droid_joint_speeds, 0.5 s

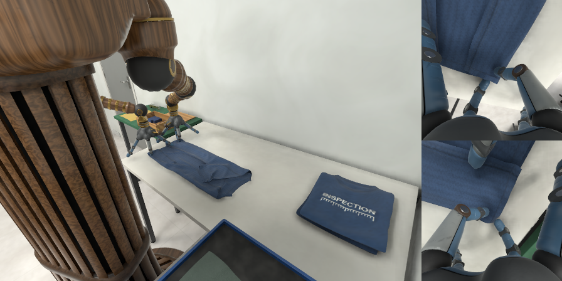R joints -10 71 -103 36 89 -71 9, 765 113 19, -5 -5 -100, 78 62 -7, 24, tips 0 -22 179, 146 0 157, 0 22 179, -146 0 157. L joints 52 73 -118 106 68 -68 101, 561 216 19, -5 -4 -100, -78 -62 7, 22, tips 0 21 179, 144 0 160, 0 -21 179, -142 0 161. Torso joints 441. Base. Camera -422 -579 694, 83 31 -47, 31 -95 -8

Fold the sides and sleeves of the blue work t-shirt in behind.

[0.00, 0.00, 0.00, -0.01, 0.00, 0.00, 0.00, 0.95, 0.000, 0.013, 0.000, 0.000, 0.000, 0.000, 0.000, -0.013, 0.001, 0.000, 0.000, 0.000, 0.00, 0.00, 0.00, 0.00, 0.00, 0.00, 0.00, 1.00, 0.000, -0.017, 0.000, 0.000, 0.000, 0.000, 0.000, 0.017, -0.001, 0.000, 0.000, 0.000, 0.000, 0.000, 0.000, 0.000]
